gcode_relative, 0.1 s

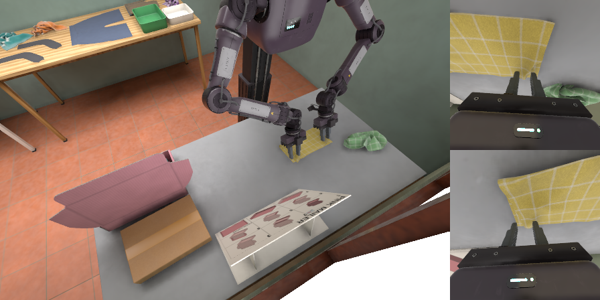R 390 -81 26, 44 -1 -90, 1 100 0, 32. L 382 121 26, 44 0 -90, 0 100 0, 23. Base. Camera 734 -606 885, -52 23 -83, 46 88 -4

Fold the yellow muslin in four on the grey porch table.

T1 G91 G1 X-0.5 Y-0.5 Z1.2
T2 G91 G1 X-0.4 Y0.7 Z0.7 A0.1 B-0.1 C0.0 S34.0
